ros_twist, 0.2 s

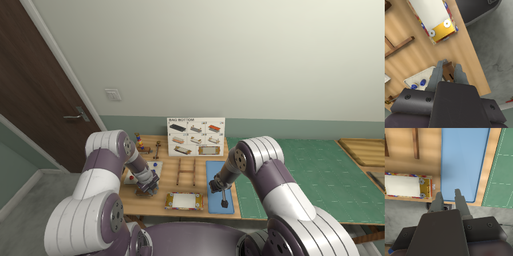R 347 -117 146, 18 5 -98, 25 -97 0, 28. L 339 225 139, -1 -9 -100, -77 63 -5, 28. Base. Camera 23 3 908, 72 2 -69, 3 -100 0

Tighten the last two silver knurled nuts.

right_twist: {linear: {x: 0.002, y: -0.048, z: 0.022}, angular: {x: 0.02, y: -0.06, z: -0.13}}
right_gripper: {position: 0.028}
left_twist: {linear: {x: 0.027, y: 0.061, z: 0.043}, angular: {x: -0.24, y: 0.37, z: 0.32}}
left_gripper: {position: 0.028}
cmd_vel: {linear: {x: 0.000, y: 0.000}, angular: {z: 0.00}}
